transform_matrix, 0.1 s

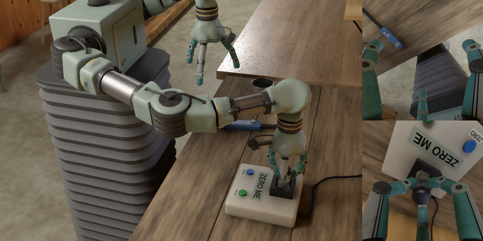R 638 -227 94, 0 -1 -100, 0 100 -1, 22, tips 0 -21 145, 17 10 145, -15 8 145. L 381 -47 290, 0 0 -100, 0 -100 0, 142, tips 0 82 147, 71 -41 147, -71 -41 147. Camera 732 -1146 850, -32 78 -54, 94 34 -6
right matrix: -1.000 -0.003 -0.001 0.638 -0.003 1.000 -0.006 -0.227 0.001 -0.006 -1.000 0.094; gripper: 0.022; thumb: 0.000 -0.021 0.145; index: 0.017 0.010 0.145; middle: -0.015 0.008 0.145
left matrix: 1.000 0.001 -0.002 0.381 0.001 -1.000 0.001 -0.047 -0.002 -0.001 -1.000 0.290; gripper: 0.142; thumb: 0.000 0.082 0.147; index: 0.071 -0.041 0.147; middle: -0.071 -0.041 0.147

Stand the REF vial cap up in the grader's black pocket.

right matrix: -1.000 -0.002 -0.002 0.638 -0.002 1.000 -0.006 -0.227 0.002 -0.006 -1.000 0.094; gripper: 0.024; thumb: 0.000 -0.023 0.145; index: 0.019 0.010 0.145; middle: -0.016 0.009 0.145
left matrix: 1.000 0.001 -0.001 0.381 0.001 -1.000 0.000 -0.047 -0.001 0.000 -1.000 0.290
